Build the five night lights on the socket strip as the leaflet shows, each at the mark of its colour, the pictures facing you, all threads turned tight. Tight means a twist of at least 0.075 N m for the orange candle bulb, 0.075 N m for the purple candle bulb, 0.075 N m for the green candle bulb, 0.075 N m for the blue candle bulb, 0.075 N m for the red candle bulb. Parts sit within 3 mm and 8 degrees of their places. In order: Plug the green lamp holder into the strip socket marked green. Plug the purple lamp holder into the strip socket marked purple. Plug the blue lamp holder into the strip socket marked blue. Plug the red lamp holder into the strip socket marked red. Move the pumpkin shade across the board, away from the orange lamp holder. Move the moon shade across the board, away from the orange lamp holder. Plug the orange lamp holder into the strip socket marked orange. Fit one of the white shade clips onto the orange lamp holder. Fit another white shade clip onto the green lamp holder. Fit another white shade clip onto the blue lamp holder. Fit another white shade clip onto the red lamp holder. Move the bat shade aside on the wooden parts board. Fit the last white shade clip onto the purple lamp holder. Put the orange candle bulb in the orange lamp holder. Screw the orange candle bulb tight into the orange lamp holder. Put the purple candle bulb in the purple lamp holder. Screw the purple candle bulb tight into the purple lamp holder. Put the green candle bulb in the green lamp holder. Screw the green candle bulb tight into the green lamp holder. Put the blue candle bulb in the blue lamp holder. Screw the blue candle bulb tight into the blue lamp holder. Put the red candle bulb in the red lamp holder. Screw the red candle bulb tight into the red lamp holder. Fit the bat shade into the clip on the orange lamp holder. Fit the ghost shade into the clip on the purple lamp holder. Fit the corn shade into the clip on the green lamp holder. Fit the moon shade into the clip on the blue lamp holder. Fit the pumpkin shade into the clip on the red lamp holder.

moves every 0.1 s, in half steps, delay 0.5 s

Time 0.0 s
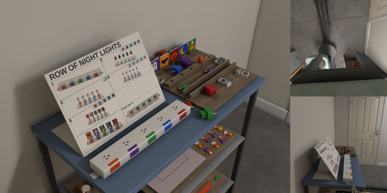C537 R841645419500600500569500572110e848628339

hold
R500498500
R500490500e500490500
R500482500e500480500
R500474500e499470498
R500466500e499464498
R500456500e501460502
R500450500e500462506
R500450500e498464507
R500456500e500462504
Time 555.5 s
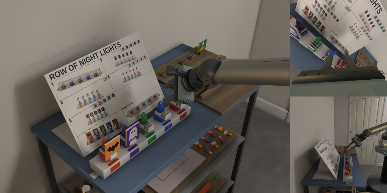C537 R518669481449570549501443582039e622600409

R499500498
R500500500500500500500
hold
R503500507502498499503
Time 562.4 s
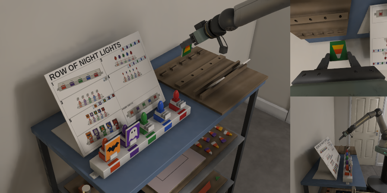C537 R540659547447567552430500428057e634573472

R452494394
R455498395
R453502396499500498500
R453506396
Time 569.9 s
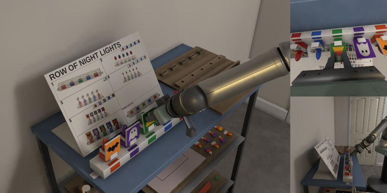C537 R504680460449571549430500428024e614596428

R505500496
R508498493
R514496492498502501500
R526492496493508505500
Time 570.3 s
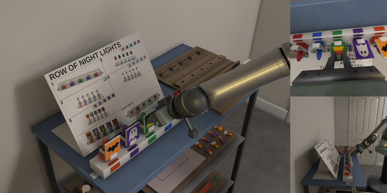C537 R506680459449571549431500428024e615596427

R543488505490516508500e530476482
R560488522485526512500e538468481
R574492540481534516500e542464488
R580496561478538519500
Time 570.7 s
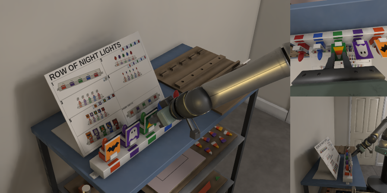C537 R507680458449571549430500428024e616595427

R582502573478540521497
R582504580480540521500
R581506582481538518500
R579508583481536518500
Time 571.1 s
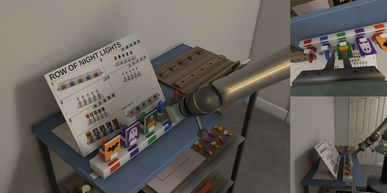C537 R516678459451571550423490437024e622590423

R578510584481536518500
R576510584484536519500
R576510586484538519500
R576512586484538519500
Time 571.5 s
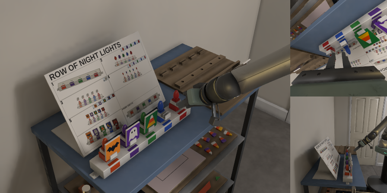C537 R534678475454572552411469466021e631583422

R575512589482538520497
R571516588483540522500
R566518588483540524500
R554522578485538521500
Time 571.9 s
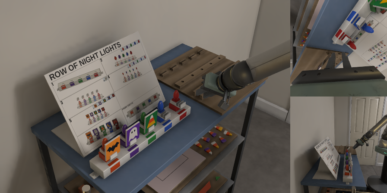C537 R552680494458573554412452496021e635579424

R543522567488534518500
R527518547492524512500
R513514529495514508500
R505508513
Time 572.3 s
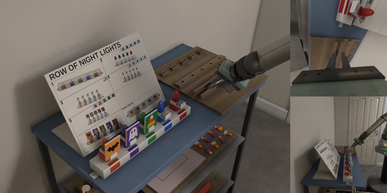C537 R568683513463574556425441528018e633577431

R501504502498502501500
hold
hold
hold
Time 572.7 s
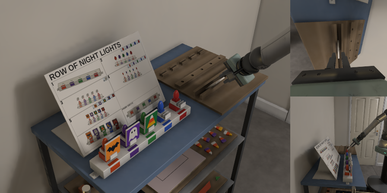C537 R578688528466575557443435551018e629578440

R498506505
R495512508
R491520514
R485524517
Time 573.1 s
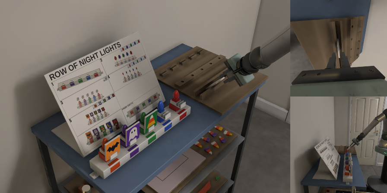C537 R578689529466575557446435554018e628578442

R486524518
R489522515
R493514509500502500500
R495508504
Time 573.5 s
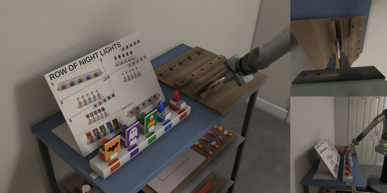C537 R578690530467575557446435554018e626579443

hold
hold
R501500502500500500482
hold
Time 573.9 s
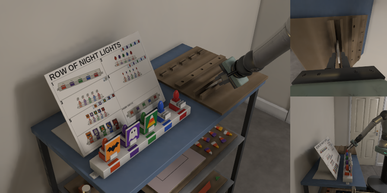C537 R575695534467575557446435554018e620584446

hold
hold
hold
hold
